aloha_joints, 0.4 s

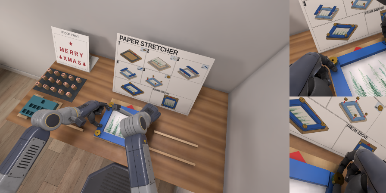R joints -24 10 -6 82 -26 -67 50, 483 -61 833, 0 0 -100, 97 -26 0, 9, tips 15 31 107, 19 65 109, 7 45 70, -10 41 62, -22 41 56. L joints 3 -12 1 100 28 -53 -4, 413 125 846, 0 -43 -90, -100 -1 0, 45, tips 16 -6 123, 15 -90 124, 7 -43 74, -10 -40 66, -21 -39 59. Torso joints 686. Base. Camera 261 -104 1470, 45 12 -88, 33 -94 4
[0.048, -0.207, 0.017, 1.746, 0.487, -0.923, -0.072, 0.47, 0.016, -0.006, 0.123, 0.015, -0.090, 0.124, 0.007, -0.043, 0.074, -0.010, -0.040, 0.066, -0.021, -0.039, 0.059, -0.425, 0.181, -0.105, 1.432, -0.462, -1.168, 0.878, 0.10, 0.015, 0.031, 0.107, 0.019, 0.065, 0.109, 0.007, 0.045, 0.070, -0.010, 0.041, 0.062, -0.022, 0.041, 0.056, 0.686, 0.000, 0.000, 0.000]

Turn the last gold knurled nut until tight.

[0.046, -0.207, 0.013, 1.719, 0.483, -0.914, -0.074, 0.32, 0.014, -0.015, 0.123, 0.014, -0.082, 0.125, 0.007, -0.043, 0.074, -0.010, -0.040, 0.066, -0.021, -0.038, 0.059, -0.425, 0.186, -0.105, 1.427, -0.461, -1.171, 0.877, 0.16, 0.018, 0.026, 0.106, 0.018, 0.069, 0.108, 0.007, 0.045, 0.070, -0.010, 0.041, 0.061, -0.021, 0.041, 0.056, 0.685, 0.000, 0.000, 0.000]
